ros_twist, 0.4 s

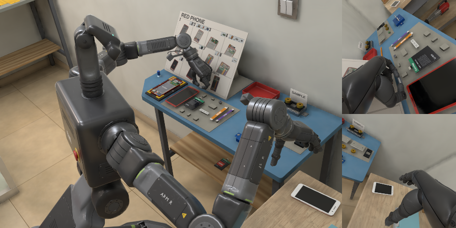R 430 -425 247, 0 0 -100, 100 0 0, 96, tips 15 -12 123, 21 106 124, 4 106 125, -13 107 122, -28 104 102. L 548 278 34, 1 0 -100, -25 97 0, 9, tips 18 -30 107, 18 -62 108, 7 -44 64, -10 -42 57, -21 -41 52. Base. Camera -128 -988 993, 30 74 -60, 88 -45 -12

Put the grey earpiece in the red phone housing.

right_twist: {linear: {x: 0.000, y: 0.001, z: 0.000}, angular: {x: 0.00, y: 0.00, z: 0.00}}
right_gripper: {position: 0.096}
right_thumb: {thumb_x: 0.000, thumb_y: 0.000, thumb_z: 0.000}
right_index: {index_x: 0.000, index_y: 0.000, index_z: 0.000}
right_middle: {middle_x: 0.000, middle_y: 0.000, middle_z: 0.000}
right_ring: {ring_x: 0.000, ring_y: 0.000, ring_z: 0.000}
right_little: {little_x: 0.000, little_y: 0.000, little_z: 0.000}
left_twist: {linear: {x: -0.058, y: 0.229, z: 0.001}, angular: {x: 0.00, y: 0.01, z: 0.00}}
left_gripper: {position: 0.000}
left_thumb: {thumb_x: 0.000, thumb_y: 0.000, thumb_z: 0.000}
left_index: {index_x: 0.000, index_y: 0.000, index_z: 0.000}
left_middle: {middle_x: 0.000, middle_y: 0.000, middle_z: 0.000}
left_ring: {ring_x: 0.000, ring_y: 0.000, ring_z: 0.000}
left_little: {little_x: 0.000, little_y: 0.000, little_z: 0.000}
cmd_vel: {linear: {x: 0.000, y: 0.000}, angular: {z: 0.000}}
